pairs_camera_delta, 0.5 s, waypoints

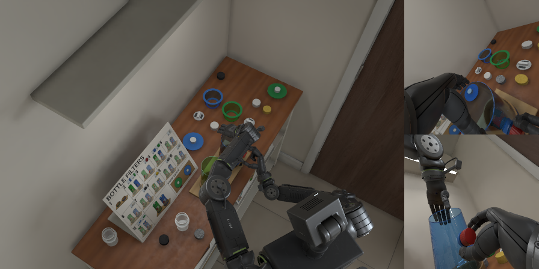R 187 88 1818, -87 -42 25, 40 -91 -14, 40, tips 13 13 104, 20 65 105, 5 66 105, -8 34 56, -18 33 50. L 130 17 1771, 0 53 85, 60 68 -42, 81, tips 13 19 99, 17 -98 100, 3 -98 101, -10 -98 98, -23 -95 81. Base. Camera 1704, 0 -53 -85

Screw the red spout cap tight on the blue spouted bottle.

R: position x=+24 y=+11 z=-7 grip=+1 thumb thumb_x=+0 thumb_y=+0 thumb_z=+0 index index_x=+0 index_y=+0 index_z=+1 middle middle_x=+0 middle_y=+0 middle_z=+0 ring ring_x=+0 ring_y=+0 ring_z=+0 little little_x=+0 little_y=+0 little_z=+0 | L: grip=-4 thumb thumb_x=+0 thumb_y=-15 thumb_z=+7 index index_x=+0 index_y=+9 index_z=+5 middle middle_x=+0 middle_y=+6 middle_z=+4 ring ring_x=+0 ring_y=+12 ring_z=+5 little little_x=+0 little_y=+9 little_z=+6 | base forward=+0 left=+0 turn_left=+0.0
